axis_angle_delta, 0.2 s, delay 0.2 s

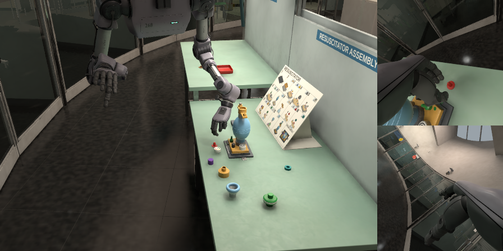R 450 -344 472, 69 -31 -65, 71 12 69, 96, tips 15 -12 123, 26 105 124, 5 106 125, -16 106 122, -40 102 103. L 191 237 78, 0 -1 -100, -52 85 0, 31, tips 15 -24 124, 23 -70 125, 5 -69 125, -11 -40 66, -27 -37 59. Base. Camera 1580 -519 916, -82 35 -45, 40 92 -2

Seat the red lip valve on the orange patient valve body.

right position: 0.0 0.0 0.0; rotation: 0.77 0.06 0.63 0.1
left position: 1.5 -1.9 -2.7; rotation: 0.05 0.00 1.00 8.0; gripper: 3.1; thumb: 0.0 0.0 0.0; index: 0.0 0.0 0.0; middle: 0.0 0.0 0.0; ring: 0.0 0.0 0.0; little: 0.0 -0.1 -0.1
base: 0.0 0.0 0.0
